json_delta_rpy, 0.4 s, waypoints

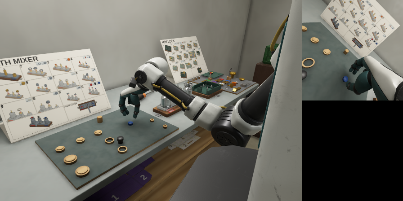R 537 -368 58, 0 0 -100, 100 -3 0, 29, tips 14 25 125, 24 68 125, 7 69 126, -10 40 66, -22 39 59. Base. Camera 79 219 434, 48 -78 -39, -85 -53 2

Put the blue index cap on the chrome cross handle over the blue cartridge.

{"arm": {"position": {"x": -0.4, "y": 0.5, "z": -35.7}, "thumb": {"thumb_x": 0.1, "thumb_y": -0.1, "thumb_z": 0.0}, "index": {"index_x": 0.0, "index_y": -0.1, "index_z": 0.0}, "middle": {"middle_x": 0.0, "middle_y": 0.1, "middle_z": 0.0}, "ring": {"ring_x": -0.4, "ring_y": 0.4, "ring_z": -0.6}, "little": {"little_x": 0.3, "little_y": 0.1, "little_z": -0.5}}, "base": {"forward": 0.0, "left": -0.1, "turn_left": 0.0}}
